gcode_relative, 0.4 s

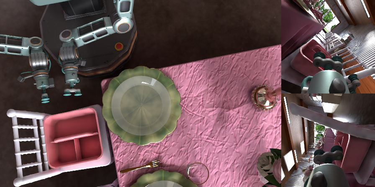R 467 -205 518, 100 4 -1, 0 -35 -94, 40. L 467 -82 528, 100 -6 0, -5 -82 56, 40. Camera 732 165 1582, -20 4 -98, 20 98 0

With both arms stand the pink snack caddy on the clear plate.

T1 G91 G1 X0.1 Y-0.4 Z-43.6
T2 G91 G1 X-0.1 Y0.0 Z-44.2
